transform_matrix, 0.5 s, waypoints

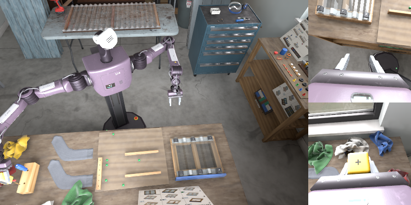R 413 -810 264, 63 -23 -75, -34 -94 0, 42. L 356 385 205, 35 -11 -93, -34 -94 -1, 62. Base. Camera 1014 -158 1404, -51 27 -82, 46 89 2
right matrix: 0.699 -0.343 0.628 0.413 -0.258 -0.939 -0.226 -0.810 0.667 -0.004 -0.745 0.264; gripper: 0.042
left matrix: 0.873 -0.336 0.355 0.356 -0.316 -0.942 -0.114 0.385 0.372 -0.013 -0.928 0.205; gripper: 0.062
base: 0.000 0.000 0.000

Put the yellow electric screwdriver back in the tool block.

right matrix: 0.698 -0.343 0.628 0.412 -0.257 -0.939 -0.227 -0.804 0.668 -0.004 -0.744 0.262; gripper: 0.032
left matrix: 0.873 -0.336 0.354 0.356 -0.315 -0.942 -0.115 0.386 0.372 -0.011 -0.928 0.204
